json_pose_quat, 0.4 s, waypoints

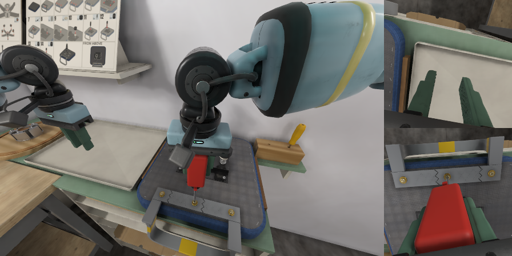R 378 -11 234, 2 2 -100, 9 100 2, 42. L 463 318 234, -1 1 -100, 26 96 0, 32. Base. Head 0 35. Camera 184 0 486, 82 0 -57, 0 -100 0
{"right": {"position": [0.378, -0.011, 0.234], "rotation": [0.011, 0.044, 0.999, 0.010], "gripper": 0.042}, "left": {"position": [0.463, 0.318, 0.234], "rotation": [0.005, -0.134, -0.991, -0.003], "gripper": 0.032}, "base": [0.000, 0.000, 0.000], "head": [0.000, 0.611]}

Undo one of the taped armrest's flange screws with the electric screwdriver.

{"right": {"position": [0.384, 0.015, 0.251], "rotation": [0.008, 0.042, 0.999, 0.009], "gripper": 0.032}, "left": {"position": [0.464, 0.319, 0.234], "rotation": [0.005, -0.129, -0.992, -0.002]}, "head": [-0.002, 0.611]}
